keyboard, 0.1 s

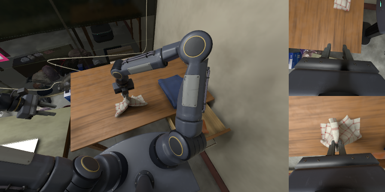R -119 569 370, -3 100 2, 94 2 35, 11. L -497 529 246, 50 85 18, 35 0 -94, 38. Base. Head -17 57. Camera 1504, 0 84 54, 100 0 0

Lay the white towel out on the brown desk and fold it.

R> d1 r10 x4
